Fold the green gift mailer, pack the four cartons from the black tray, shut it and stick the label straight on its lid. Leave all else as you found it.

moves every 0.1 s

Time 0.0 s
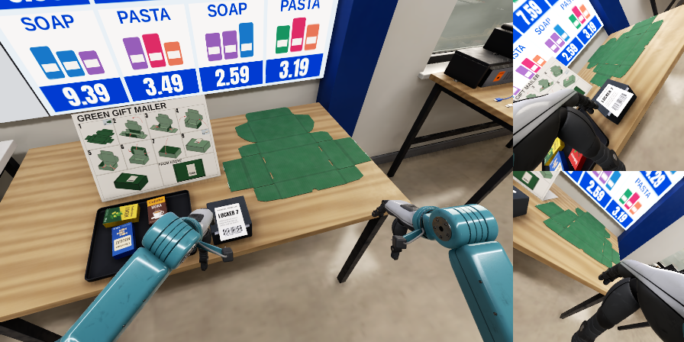C545 R577643335500600500499500600096t515488623i521606624m504606625e588612241 L466643329500600500501500400096t515512623i521394624m504394625e420615251 E499545

hold
R490493499500496500500 L497493500500504500500
R475483497500490500500 L492483501500510500500
R466477496500486500500 L488477501500514500500
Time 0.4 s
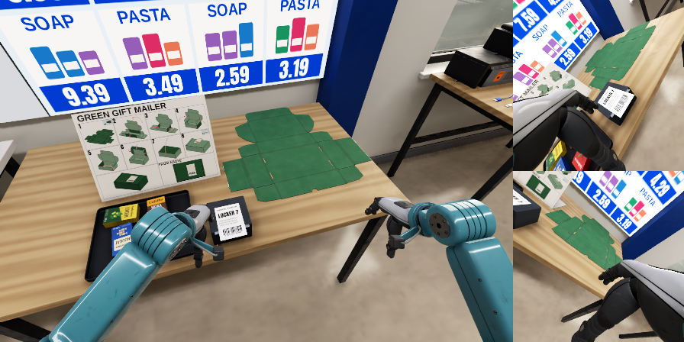C545 R571638334500600500489500599096t515488623i521606624m504606625e588612243 L464638329500600500491500400096t515512623i521394624m504394625e417614252 E499545

R463475496500485500500 L487475501500515500500
R464475497500484500500 L487474501500515500500
R464475496500484500500 L488474501500516500500
R464475496500485500500 L488475501500516500500
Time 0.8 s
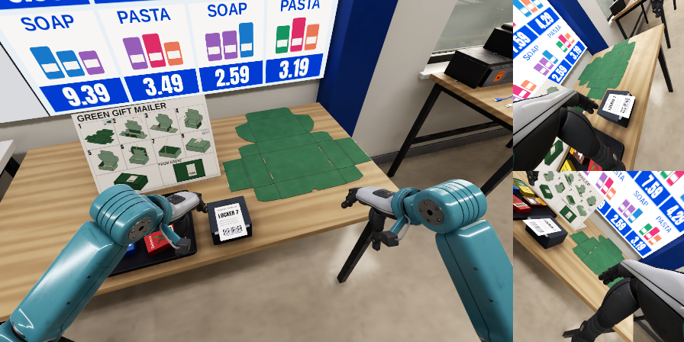C545 R555627332501600500466500594096t515488623i521606624m504606625e588611249 L459627329500600500468500405096t515512623i521394624m504394625e408610257 E499545

R463475496499485501500 L487475501499515500500
R463476496499485501500 L488475501499515500500
R464476496500485501500 L488475501500515500500
R473481497500489500500 L491482501500511500500
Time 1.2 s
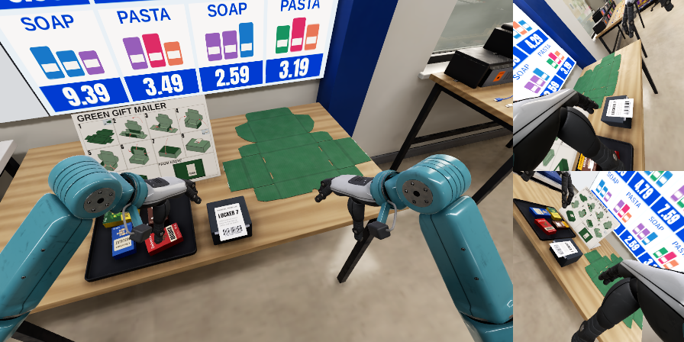C545 R539616331500600500447500585096t515488623i521606624m504606625e585609259 L453616330499600501448500415096t515512623i521394624m504394625e400603261 E499545

R488491499500495500500 L496492500
hold
hold
L500500500
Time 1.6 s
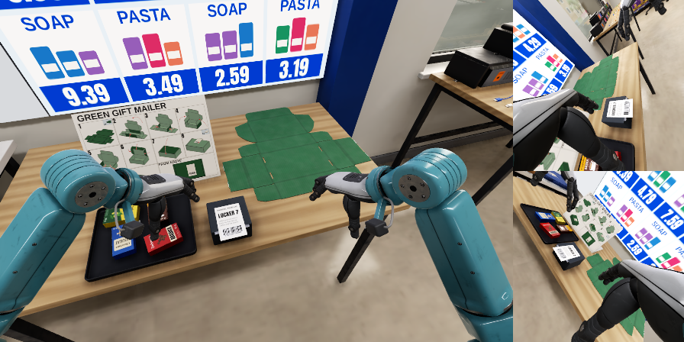C545 R538615330500600500445500583096t515488623i521606624m504606625e583608262 L453615330499600500446500416096t515512623i521394624m504394625e398602262 E499545

hold
R500501500
R500506500e503504501 L500505501e496502501
R500514500e509509503 L500514501e493508502
R500521501499500500500e512514503 L500522500e492515502
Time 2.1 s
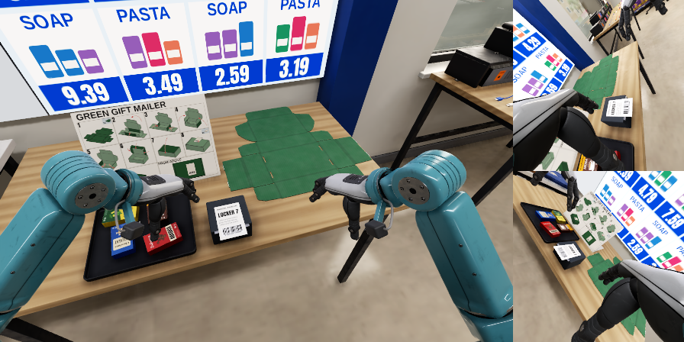C545 R538616330500600500445500583096t515488623i521606624m504606625e585608261 L453616329499600500447500416096t515512623i521394624m504394625e397601262 E499545

R500526501e512516502 L500526500e493518501
R500525500e510517501 L500525500e494518501
R500522499e509517501 L500522500e495518502
R500519500e508517503 L500519500e495518503
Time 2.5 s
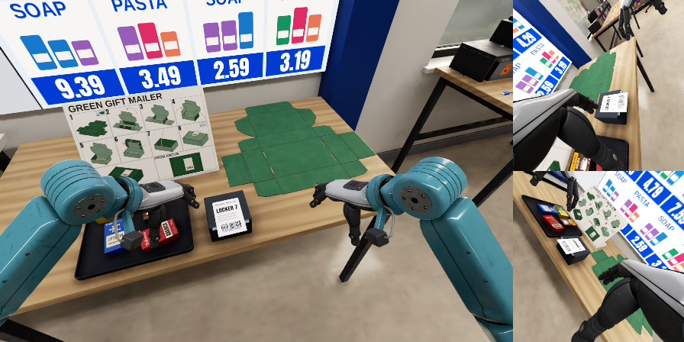C545 R538618327500600499445501583096t515488623i521606624m504606625e590606259 L453618327499600500447500416096t515512623i521394624m504394625e394600260 E499545

R500519501e508517504 L500519500499500499500e495518504
R500520500e509517504 L500520500e495518504
R500517499e510516505 L500517500500500500500e494517505
R500510500e510512508 L500511500e494514507
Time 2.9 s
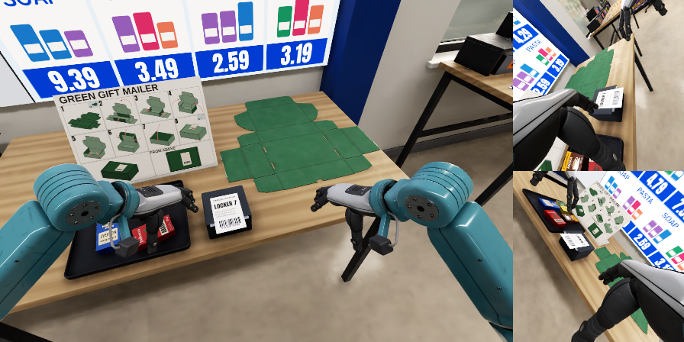C545 R538617324500600499445501583096t515488623i521606624m504606625e594604258 L453617323500600499447500415096t515512623i521394624m504394625e392599258 E499545

R500503500501500500500e508504506 L500504500e496506505
hold
L500499499
hold
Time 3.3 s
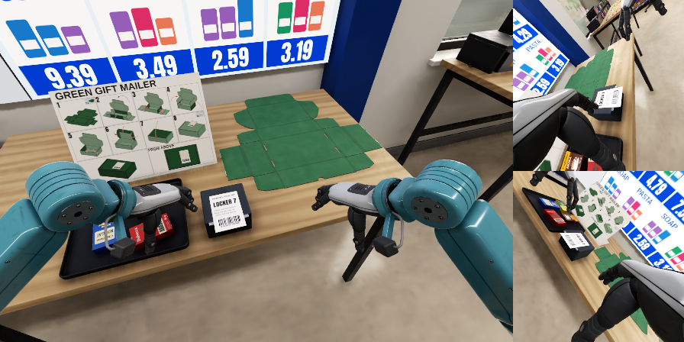C545 R538615323500600501445500583096t515488623i521606624m504606625e596602259 L453615322500600500447500416096t515512623i521394624m504394625e391598259 E499545

hold
B501499500
B504496502
B509491504
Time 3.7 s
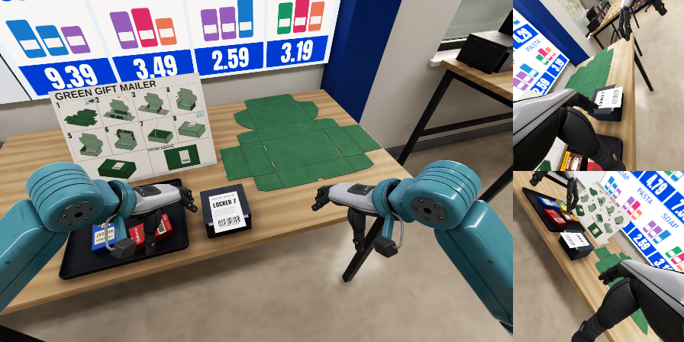C545 R538615323500600500445500583096t515488623i521606624m504606625e596602259 L453615322500600500447500415096t515512623i521394624m504394625e391598259 E499545

B516485506
B522480509
B527475512
B531470513
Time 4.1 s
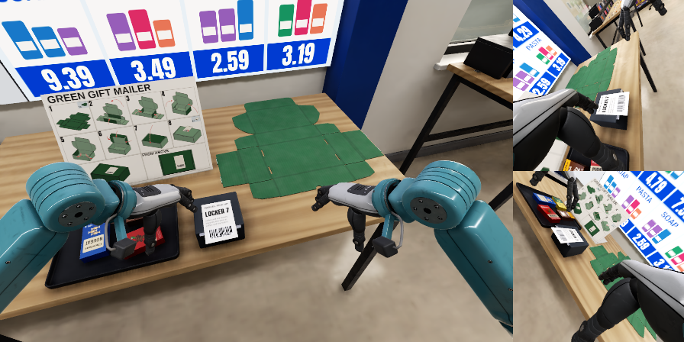C545 R538615323500600500445500583096t515488623i521606624m504606625e596602259 L453615322500600500447500415096t515512623i521394624m504394625e391598259 E499545

B536466515
B540463517
B544460518
B546457519
